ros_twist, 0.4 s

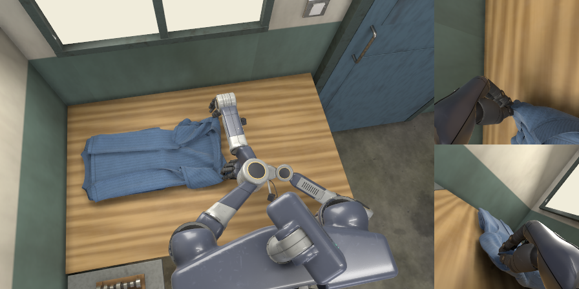R 363 51 74, 17 63 -76, 21 73 65, 1, tips 14 41 124, 22 53 127, 5 60 123, -12 56 120, -27 53 109. L 650 46 78, 0 50 -87, -72 61 34, 0, tips 15 -44 125, 23 -54 127, 6 -46 125, -13 -47 122, -27 -49 110. Base. Camera 0 174 1314, 38 -8 -92, -17 -98 2

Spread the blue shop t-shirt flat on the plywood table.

right_twist: {linear: {x: -0.002, y: -0.062, z: -0.056}, angular: {x: 0.03, y: -0.01, z: 0.12}}
right_gripper: {position: 0.000}
right_thumb: {thumb_x: 0.000, thumb_y: 0.000, thumb_z: 0.000}
right_index: {index_x: 0.000, index_y: 0.000, index_z: 0.000}
right_middle: {middle_x: 0.000, middle_y: 0.000, middle_z: 0.000}
right_ring: {ring_x: 0.000, ring_y: 0.000, ring_z: 0.000}
right_little: {little_x: 0.000, little_y: 0.000, little_z: 0.000}
left_twist: {linear: {x: 0.004, y: -0.069, z: -0.063}, angular: {x: 0.29, y: -0.03, z: 0.04}}
left_gripper: {position: 0.000}
left_thumb: {thumb_x: 0.000, thumb_y: 0.000, thumb_z: 0.000}
left_index: {index_x: 0.000, index_y: 0.000, index_z: 0.000}
left_middle: {middle_x: 0.000, middle_y: 0.000, middle_z: 0.000}
left_ring: {ring_x: 0.000, ring_y: 0.000, ring_z: 0.000}
left_little: {little_x: 0.000, little_y: 0.000, little_z: 0.000}
cmd_vel: {linear: {x: 0.000, y: 0.000}, angular: {z: 0.000}}
